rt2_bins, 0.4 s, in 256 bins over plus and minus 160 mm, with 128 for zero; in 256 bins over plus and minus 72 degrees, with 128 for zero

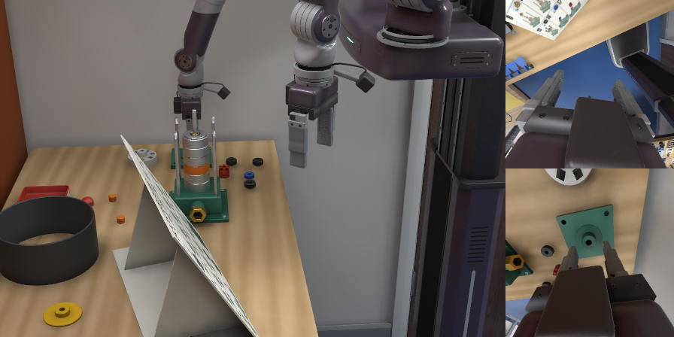R 478 -320 61, 0 0 -100, -2 -100 0, 49. L 266 335 319, 0 1 -100, -57 -82 0, 94. Base. Camera 458 1505 855, -7 -90 -44, -100 8 -1

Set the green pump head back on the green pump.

0 133 128 107 128 128 128 123 128 128 128 128 128 128 0 128 128 128
